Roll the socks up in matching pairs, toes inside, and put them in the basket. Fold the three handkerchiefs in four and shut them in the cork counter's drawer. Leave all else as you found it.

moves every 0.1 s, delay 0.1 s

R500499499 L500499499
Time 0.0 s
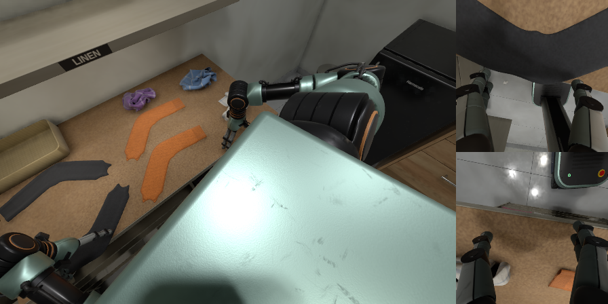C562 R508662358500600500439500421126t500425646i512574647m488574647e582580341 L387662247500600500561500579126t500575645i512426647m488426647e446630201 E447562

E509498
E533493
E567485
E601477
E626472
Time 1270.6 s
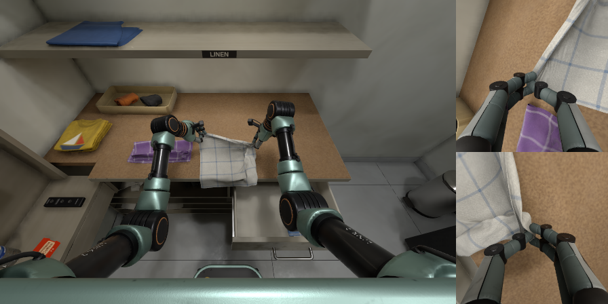C552 R532650382479595524534484593000t500493645i512504647m488501645e547613291 L469644392540573556526549417000t500500642i512499645m488498644e445621281 E500552

R503488493505496503500 L499485491498501496500
R501486490504497504500m500484491 L499485488499501496500
R501485489504497504500 L499484486499501497500
R501486489504497504500 L499484486499501497500
R501486489504497504500 L499484487499501497500
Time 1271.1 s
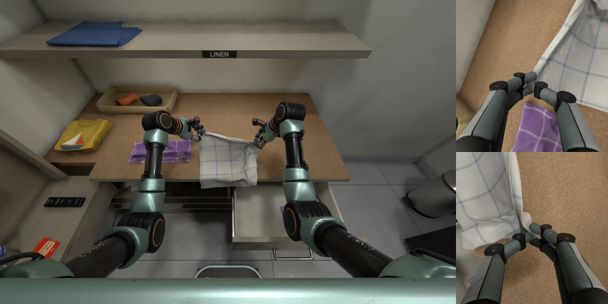C552 R532643378471591531529477593000t500493645i512504647m488501645e550618285 L469636386546572553528545415000t500500642i512499645m488498644e442622280 E500552

R501486489504497504500 L499485487499501497500
R501486490504497504500 L500485487499501497500
R501486489504497504500 L500484487499501497500
R501485489504497504500 L499484487498501497500
R501485489503497504500 L499484487498501497500
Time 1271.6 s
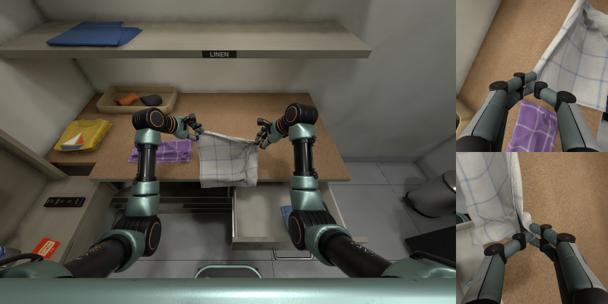C552 R533637373464586535526473593000t500493645i512504647m488501645e553621281 L469629380550570551529542414000t500499642i512499645m488498644e440623279 E500552

R501486490503497504500 L499484487499501497500
R501486489504497504500 L499485487499501497500
R501486489504497504500 L499485486499501497500
R501485489504497504500 L499484486499501497500
R501485489504497504500 L500484486499501497500
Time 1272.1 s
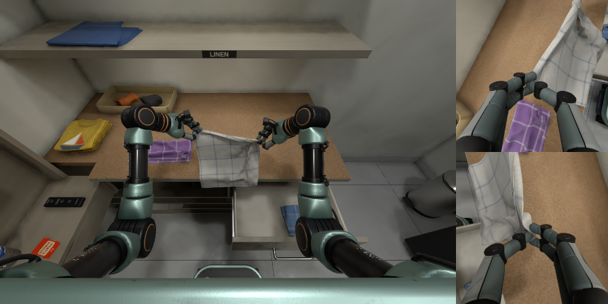C552 R533629368456581539523468592000t500493645i512504647m488501645e557623278 L469621373555569548529538412000t500499642i512499645m488498644e436623278 E500552

R501487488504498504500 L499485487499501497500
R501489487502499504500 L499488485499501497500
R500491485501499504500 L499490482499501498500
R500492483500499503500 L499491480499501498500
R500492482500500504500 L500491480499501498500
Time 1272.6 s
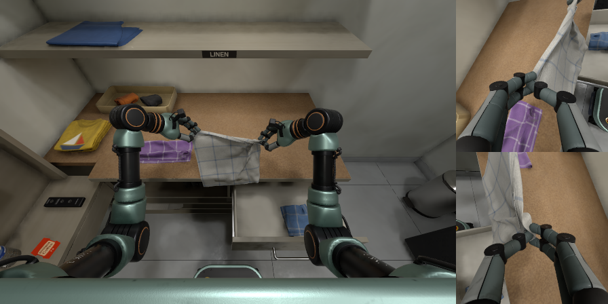C552 R533623361450576541523466591000t500493645i512504647m488501645e563626273 L469614364559567546530535411000t500499642i512499645m488498644e432625275 E500552

R501492482500500504500 L500492481499501497500
R501492483500500504500 L500492481499501497500
R500493483500500504500 L499492481499501498500
R500493483500500504500 L499492481499501498500
R500492483500499503500 L499492481499501497500
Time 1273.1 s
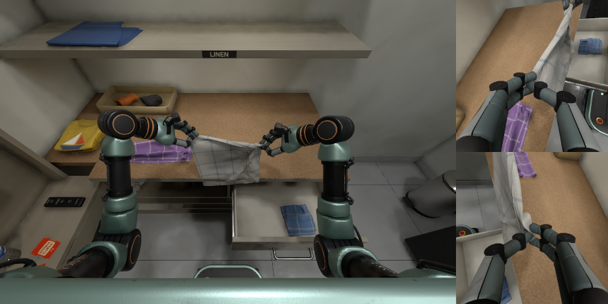C552 R533620353445573542526468591000t500493645i512504647m488501645e568627268 L468611356562565544530532410000t500499642i512499645m488498644e428626271 E500552

R501492483500499503500 L500492480499501497500
R500493482500500504500 L499492480499501497500
R500493483500500504500 L500492481499501498500
R500492483500500504500 L499492481499501498500
R501492483500500504500 L500492481499501498500
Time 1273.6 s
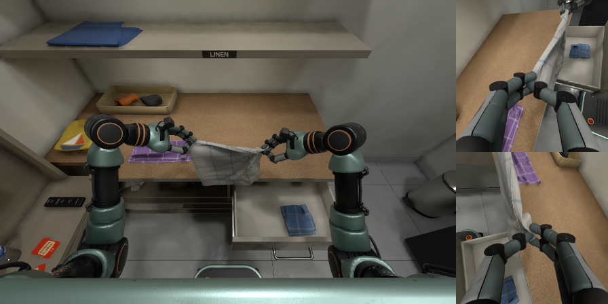C552 R532616345441569541527469591000t500493645i512504647m488501645e576628262 L468607346565563542530529409000t500499642i512499645m488498644e421627267 E500552

R501492482500500504500 L499492480499502497500
R500493483500499504500 L500491481
R500495485500499503500 L499495484500501498500
R501498488500500502500 L500498487500500498500
R501499489500500502500 L499499489500500498500
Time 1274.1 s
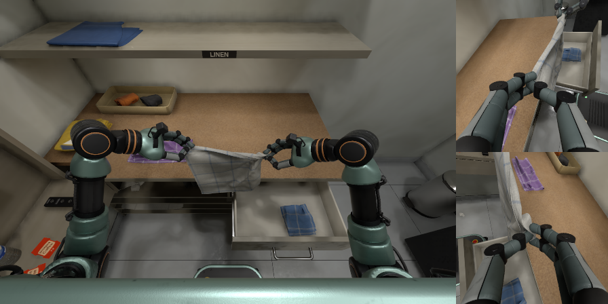C552 R533613337437565541529471591000t500493645i512504647m488501645e586627255 L468604337568561540530527408000t500499642i512499645m488498644e411625262 E500552

R500499490 L500499490500500498500
R501500489500500502500 L499499490500500498500
R501500490 L500499490
R501499493 L500499493500500499500
hold
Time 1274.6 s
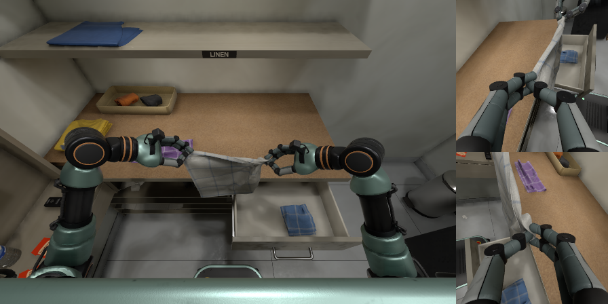C552 R533614332435564541530472591000t500493645i512504647m488501645e593625249 L468604333570559540530526408000t500499642i512499645m488498644e404624256 E500552

hold
hold
L499499499
hold
hold
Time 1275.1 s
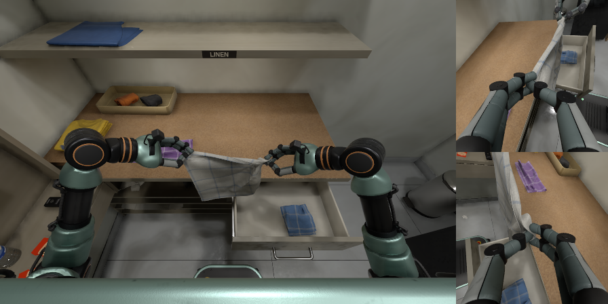C552 R533613332435564541530472591000t500493645i512504647m488501645e594624249 L468604332570559540531526408000t500499642i512499645m488498644e404624256 E500552

hold
hold
hold
hold
hold
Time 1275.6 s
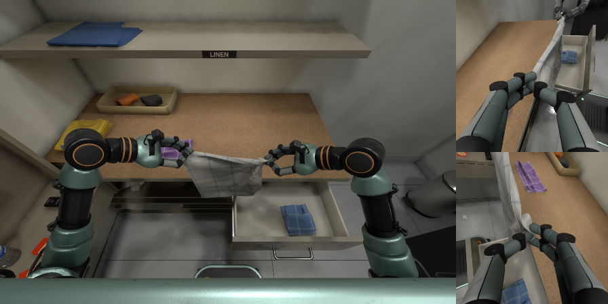C552 R533613332435564541530472591000t500493645i512504647m488501645e594624249 L468604332570559540531526408000t500499642i512499645m488498644e403623255 E500552

hold
hold
hold
hold
hold
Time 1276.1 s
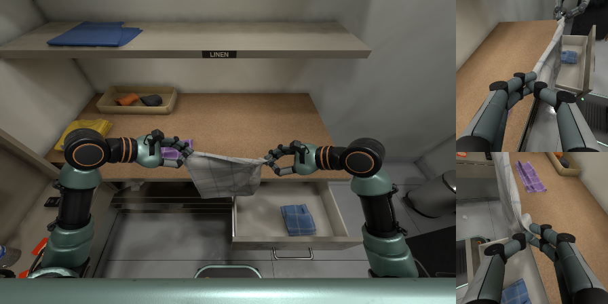C552 R533613332435564541530472591000t500493645i512504647m488501645e594624249 L468604332570559540531526408000t500499642i512499645m488498644e403623255 E500552

hold
hold
hold
hold
hold
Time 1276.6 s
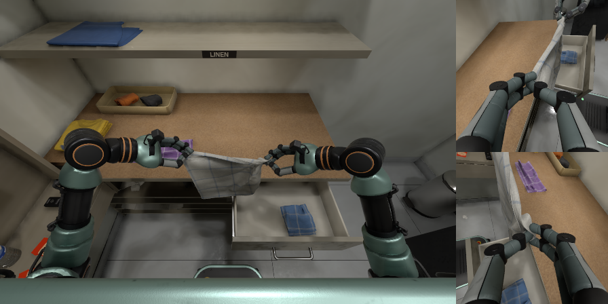C552 R533613332435564541530472591000t500493645i512504647m488501645e594624249 L468604332570559540531526408000t500499642i512499645m488498644e403623255 E500552

hold
hold
hold
hold
hold
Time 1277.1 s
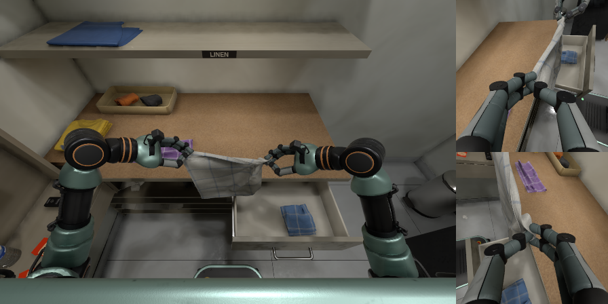C552 R533613332435564541530472591000t500493645i512504647m488501645e594624249 L468604332570559540531526408000t500499642i512499645m488498644e403623255 E500552

hold
hold
hold
hold
hold
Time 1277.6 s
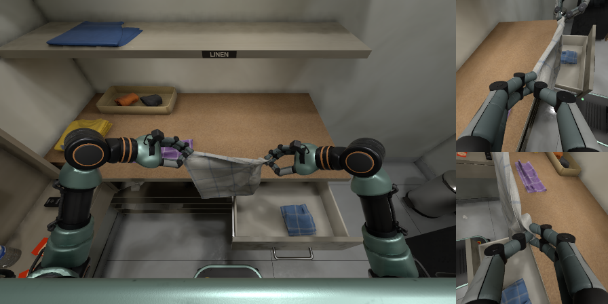C552 R533613332435564541530472591000t500493645i512504647m488501645e594624249 L468604332570559540531526408000t500499642i512499645m488498644e403623255 E500552

E500501
E500508
E500520
E500527
E500523
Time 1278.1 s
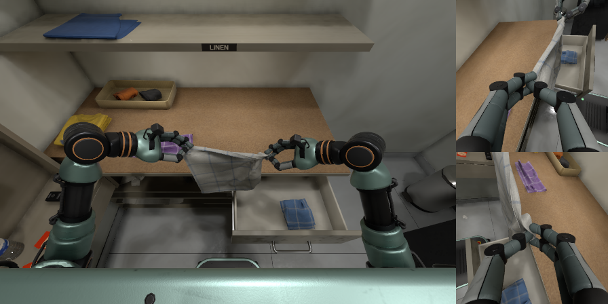C555 R533613333435564541530472591000t500493645i512504647m488501645e594624250 L468603333570559540531526408000t500499642i512499645m488498644e403623256 E500555

hold
hold
hold
hold
hold
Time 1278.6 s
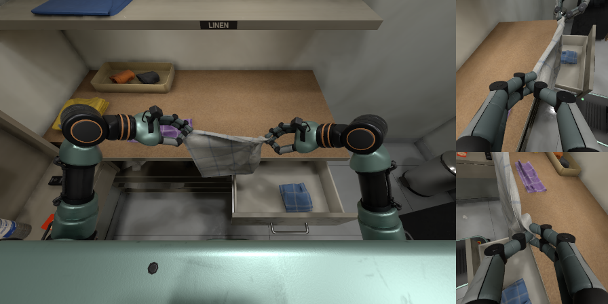C558 R533612333435564541530472591000t500493645i512504647m488501645e594623250 L468603334570559540531526408000t500499642i512499645m488498644e403622257 E500558

hold
hold
hold
R500499499495504503500
R500499499489509507500
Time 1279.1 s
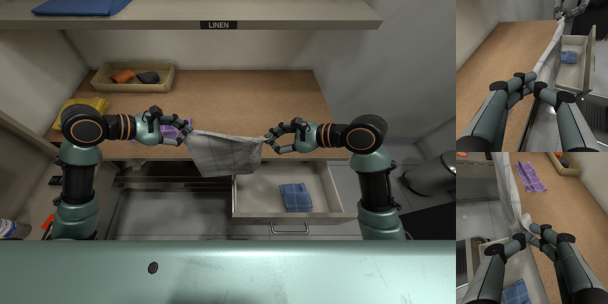C558 R533612333435564541532474591000t500493645i512504647m488501645e594623251 L468603334570559540531526408000t500499642i512499645m488498644e403622257 E500558

R499499499486511508500
R500499499486511508500
R500499499487511508500
R500499499487511508500
R499499499487511508500
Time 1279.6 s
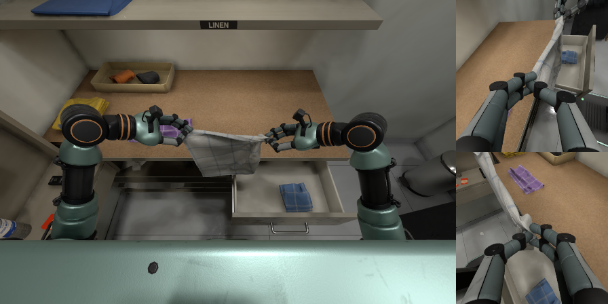C558 R533612333434564539550500586000t500494645i512504647m488500645e594623252 L468603334570559540531526408000t500499642i512499645m488498644e403622257 E500558

R499499499487511507500
R500500499486511507500
R500500499486511508500
R500499499487511508500
R500499499487511508500
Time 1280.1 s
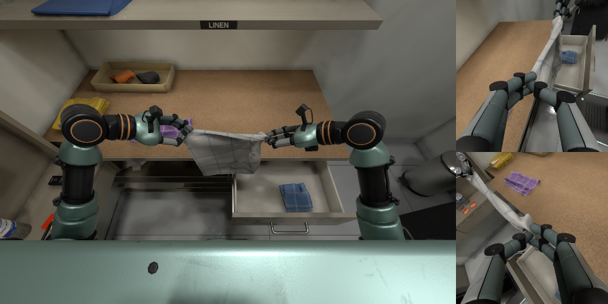C558 R532612333432564536564528571000t500494645i512504647m488500645e593623253 L468603334570559540531526408000t500499642i512499645m488498644e403622257 E500558

R500499499487511508500
R500499499487510507500
R500499499492507505500
R500499499497503502500
hold
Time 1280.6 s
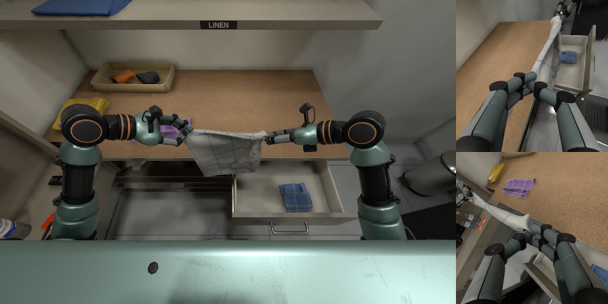C558 R532612333431563535570548553000t500494645i512504647m488500645e594622252 L468603334570559540531526408000t500499642i512499645m488498644e403622257 E500558

hold
hold
hold
R500499499
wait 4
R500499500 L500499500 B499500500
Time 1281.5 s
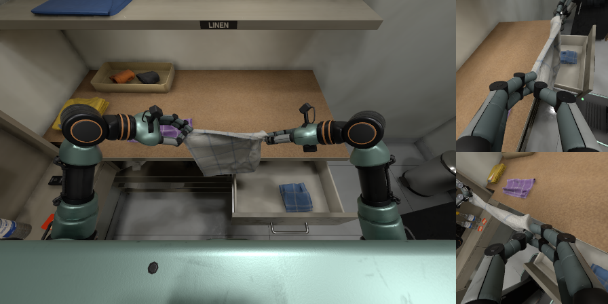C558 R532612333431563535570548553000t500494645i512504647m488500645e594622253 L468603334570559540531526408000t500499642i512499645m488498644e403622257 E500558

R500499502 L500499501 B498500500
R501499503 L501499503 B496501500
R501499504 L501499504 B494501500
R501499506 L501499506 B492501500
R501498508 L500499507 B491501500
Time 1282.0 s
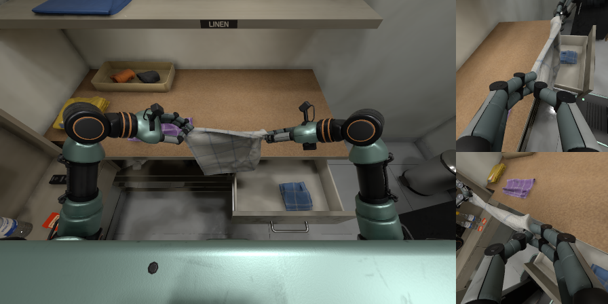C558 R532612335431563535570548553000t500494645i512504647m488500645e593622254 L468603336570559540531526408000t500499642i512499645m488498644e406623258 E500558

R502499509 L501499509 B490502500
R502499511 L501499511 B488502500
R502499512 L502499512 B487502499
R502499512 L502499512 B486502499
R503499513 L502499513 B485502500
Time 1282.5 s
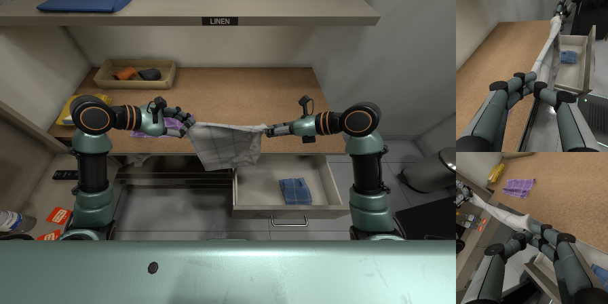C558 R533612342431563535570548553000t500494645i512504647m488500645e589623260 L469603342570559540531526408000t500499642i512499645m488498644e414624264 E500558

R502499514 L502498514 B485502500
R502499516 L502499515 B484503500
R502499515 L502499515 B484503500
R502499516 L501499516 B483503500
R503498515 L501499515 B483502499
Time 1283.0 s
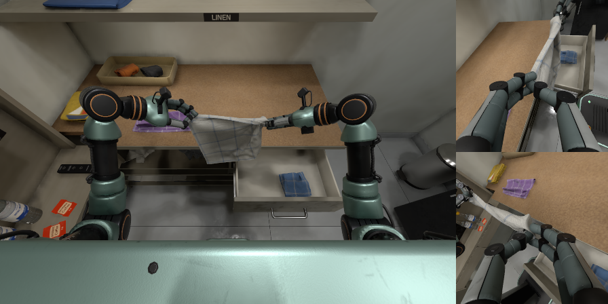C558 R534612349430563535570548553000t500494645i512504647m488500645e586622266 L470603350570559540531526408000t500499642i512499645m488498644e420624271 E500558

R503499515 L502499515 B483502499
R503499515 L503499515 B483502500
R502499515 L502499515 B484503500
R502499515 L501499514 B485503500
R501499514 L501499514 B485502499
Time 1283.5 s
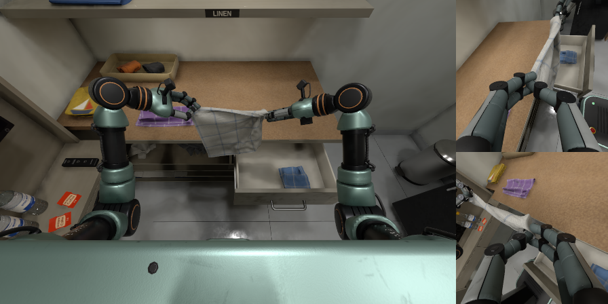C558 R535612358430563535570548553000t500494645i512504647m488500645e583621273 L471603358570559540530526408000t500499642i512499645m488498644e425622277 E500558

R502499513 L501499512 B486502500
R503499511 L502498511 B487502500
R502498509 L502498509 B489502500
R501499509 L501499509 B490501499
R501499508 L501499508 B491501500
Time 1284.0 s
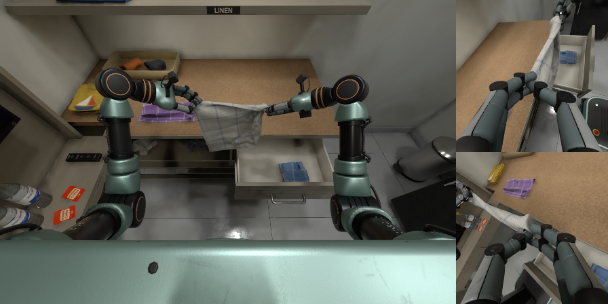C558 R536612365431563535570548553000t500494645i512504647m488500645e581619278 L473602365570559540531526408000t500499642i512499645m488498644e428620282 E500558

R501499506 L501499506 B493501500
R501499504 L500499504 B494501500
R500499503 L499499503
B498501500
L500499500
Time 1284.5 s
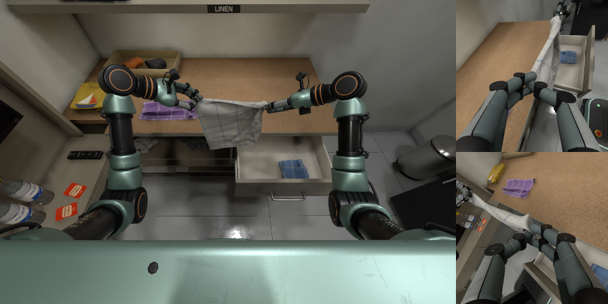C558 R537612368431563535570548553000t500494645i512504647m488500645e580618280 L473602368570559540531526408000t500499642i512499645m488498644e429619284 E500558

hold
hold
L500499498
hold
hold
R500500499502497496500 L500501499500500501500
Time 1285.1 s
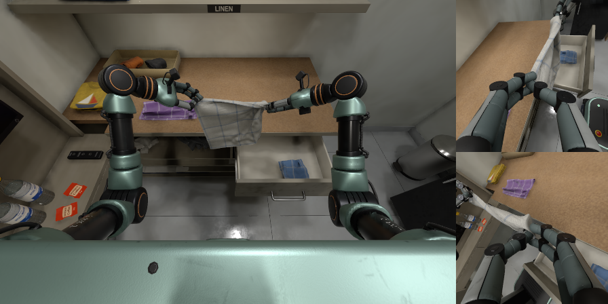C558 R537612368431563535570548553000t500494645i512504647m488500645e580618280 L473603368570559540531526408000t500499642i512499645m488498644e429619283 E500558

R500502499504494492500 L500502499500500503500
R500503500505492490500 L500503499500500504500
R500503500506491490500 L500502499500500504500
R500503500506491490500 L500503500500500504500
R500503499505492490500 L500503500500500504500
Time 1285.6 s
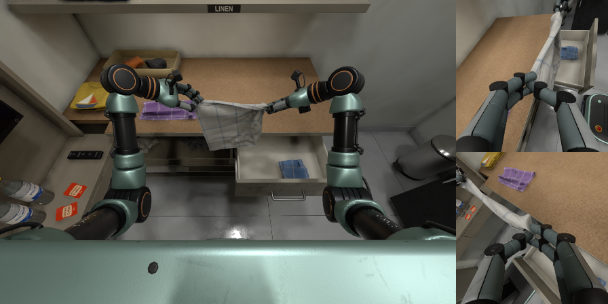C558 R537614368436570532568533565000t500494645i512504647m488500645e576617283 L473604368567563540529527408000t500499642i512499645m488498644e432619283 E500558

R500502499505492490500 L500503499500500503500
R500502499506492490500 L499503499501500504500
R500503499506492490500 L500503499501500504500
R500503499505492490500 L500503499500500504500
R500503500505492490500 L500503499500500504500
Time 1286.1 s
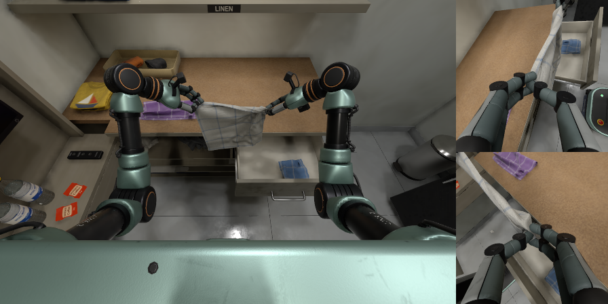C558 R537616368445578531562514577000t500494645i512504647m488500645e571617285 L473607368562567540527530409000t500499642i512499645m488498644e435619284 E500558

R500503500506492490500 L500503499500500503500
R500502500506492490500 L500503499500500503500
R499502499505492490500 L500503499500500504500
R500503499505492490500 L500502500500500504500
R500503499506492490500 L500502500500500504500
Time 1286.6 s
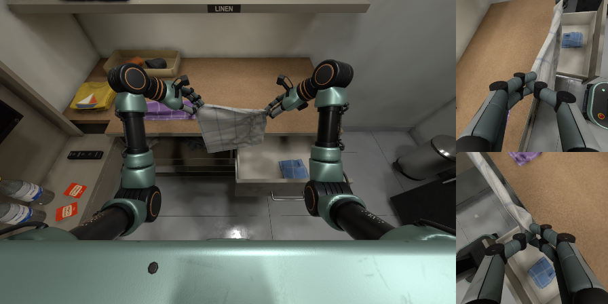C558 R537618368456584531550494587000t500494644i512504647m488500645e564617287 L473609368558571540525531408000t500499642i512499645m488498644e439619284 E500558

R500503499506492489500 L500503499500500504500
R500503499506492490500 L500503499500500504500
R500503499505492490500 L500503499500500504500
R500503499505492490500 L500503500500500504500
R500503499505492490500 L500503500500499504500
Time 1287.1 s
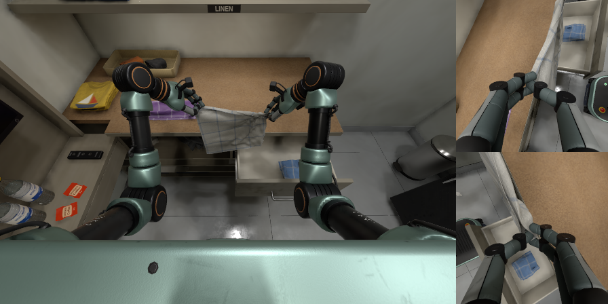C558 R538620369466588534536479591000t500494644i512504647m488500645e558617286 L473611369553575540523533408000t500499642i512499645m488498644e442619284 E500558

R500504499506492490500 L499503499501499504500
R500503499506492490500 L500503499501500503500
R500503499506492490500 L500503499500500503500
R500503499506492489500 L499503499500500504500
R501503499505492490500 L500502499500500504500
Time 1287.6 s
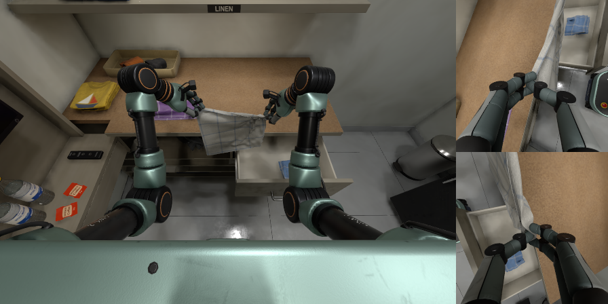C558 R538623369477589539517465592000t500494644i512504647m488500645e551619284 L473613369548578541521534409000t500499642i512499645m488498644e446619284 E500558

R501502499503495494500 L500501499
hold
L499499499
hold
hold
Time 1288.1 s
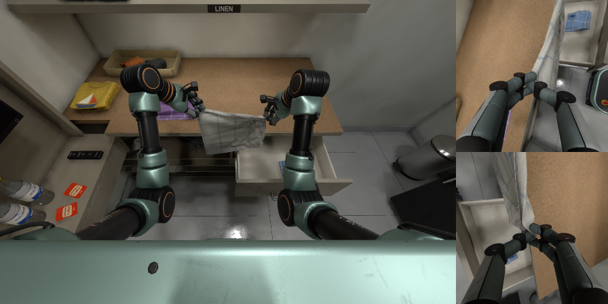C558 R538624369481589541509460591000t500494644i512504647m488500645e547619282 L473614369546579541520535409000t500499642i512499645m488498644e448618284 E500558

E500491
E500473
E500458
E500459
hold
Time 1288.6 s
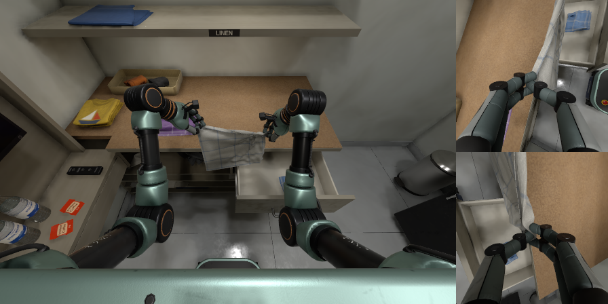C552 R538625368481589541509460591000t500494644i512504647m488500645e547621280 L473616368546579541520535409000t500499642i512499645m488498644e448620282 E500552

hold
hold
hold
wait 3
R501501503500500499500 L499501504500500501500
R501503508 L499503509501500501500
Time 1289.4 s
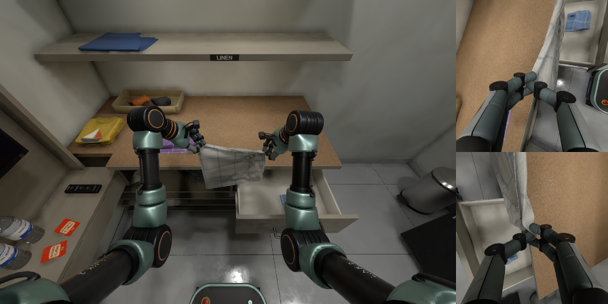C548 R538626367481589541509460591000t500494644i512504647m488500645e547622279 L473617367546579541520535409000t500499642i512499645m488498644e448621282 E500548

R500505511 L500504511
R500505510 L500505511
R499505509500500499500 L500505511501499501500
R499504509 L500504510i500516491
R499505509 L500504510
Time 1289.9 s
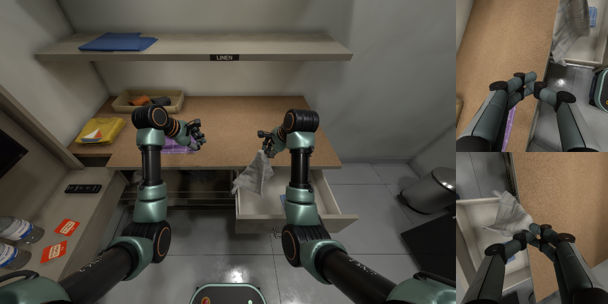C548 R538630372483590540508461592000t500494644i512503647m488500645e547620282 L473620373544579542520536409000t500499642i512499645m488500643e448619284 E500548

R500505509501500499500 L500504510501500501500
R500505509 L500505511t500489494i500512494m500507497
R500504510 L500504511501499501500t500495497i500506497m500502499
R500504510 L500504510501499501500t500502500i500501499m500497501
R500504509500500499500 L501504509t500505501i500499500m500495502
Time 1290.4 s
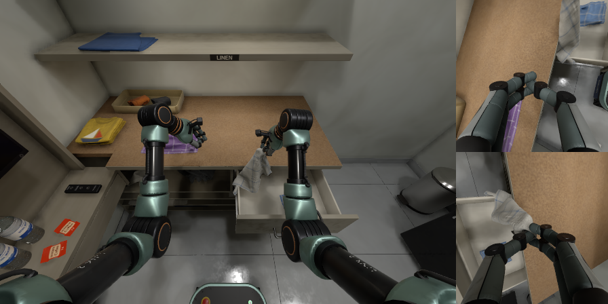C548 R538632377484590541507460591000t500494644i512503647m488500645e548619284 L473623379543580543520537410000t500499642i512499646m488499644e448618286 E500548

R500503505 L500502506i500499500m500495502
L499500502501500500500t500504501m500495502
hold
Lt500504502m500495502
Li500499501
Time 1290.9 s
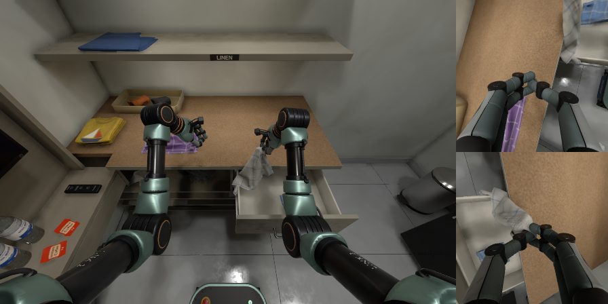C548 R538634380484590540507460591000t500494644i512503647m488500645e548618286 L473624382543579544520539410000t500502642i512497646m488497644e447617287 E500548

Lm500494502
Lt500504501
L501500499t500505501
hold
L500499499
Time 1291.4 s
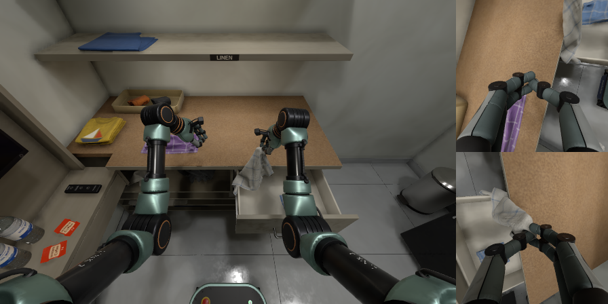C548 R538634380484590540507460591000t500494644i512503647m488500645e548618286 L473624382543579544520539410000t500505642i512497646m488493646e448617287 E500548

Lm500500501
Lt500497499i500502499m500504499
Lt500488494i500509495m500512495 B502500500
Lt500480488i500516491m500518491 B511498500
Lt500485491i500513493m500512493 B525496501
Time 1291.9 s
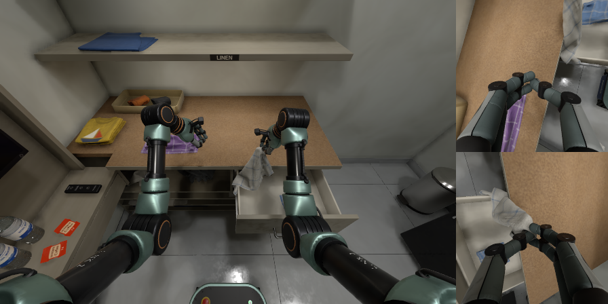C548 R538634380484590541507460591000t500494644i512503647m488500645e548618287 L473624382543579544520539410000t500503642i512498646m488496645e448617289 E500548

Lt500493496i500507496m500506497 B538494502
Lt500501500i500501499m500500499 B543493502
Lt500506503i500497502m500496502 B541493501
Lt500505502 B531494501
Li500498501 B516497500
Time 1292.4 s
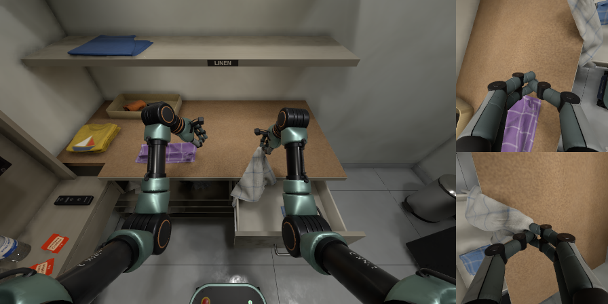C548 R538635380484590540507461592000t500494644i512503647m488500645e548617284 L473625382543580543520538410000t500503641i512497646m488496645e447617286 E500548

hold
Lt500494497i500505497m500505497
Lt500484492i500513493m500512494
Lt500479488i500517490m500517491
Lt500486493i500513494m500511495
